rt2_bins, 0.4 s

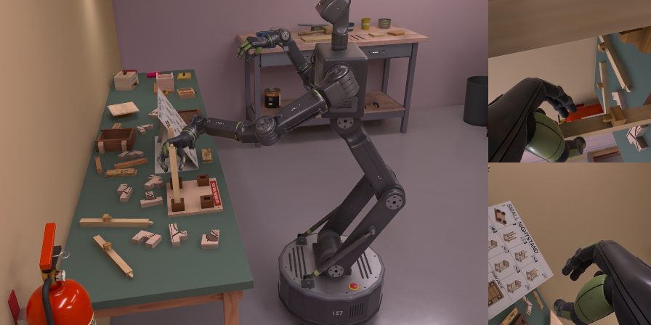R 409 -391 391, 68 0 -73, 61 54 57, 35, tips 15 22 124, 24 72 125, 7 72 125, -10 40 66, -21 39 60. L 660 341 176, -13 87 -48, -97 -21 -12, 36, tips 15 -21 124, 23 -72 126, 6 -72 125, -10 -40 66, -22 -39 60. Base. Camera 350 1872 952, 3 -90 -44, -100 -2 -3

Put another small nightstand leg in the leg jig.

0 128 128 128 128 128 128 161 128 128 128 128 128 128 128 128 128 128 128 128 128 128 128 133 106 179 126 128 129 155 128 129 128 128 127 128 128 127 128 128 128 128 128 128 128 128 128 128
